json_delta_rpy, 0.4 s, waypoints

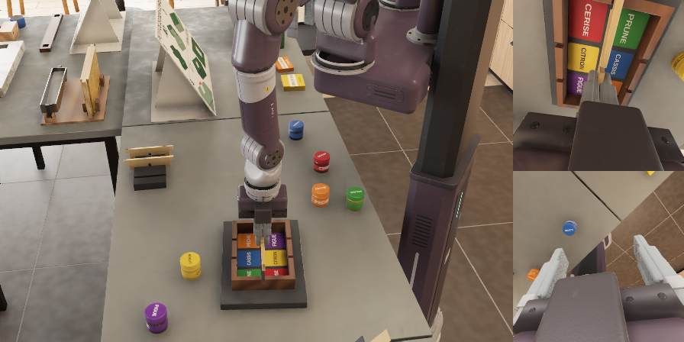R 317 -146 1081, 0 0 -100, 0 -100 0, 94. L 105 450 877, 2 -3 -100, 86 51 1, 5. Base. Camera -352 1262 1707, 41 -71 -58, -87 -49 -1

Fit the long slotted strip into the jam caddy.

{"right": {"position": {"x": -0.2, "y": 0.5, "z": 0.0}}, "left": {"position": {"x": -0.3, "y": -0.1, "z": -27.2}, "rotation": {"roll": 0.2, "pitch": 0.2, "yaw": -0.1}, "grip": 0.00}, "base": {"forward": 0.6, "left": -0.3, "turn_left": -0.1}}
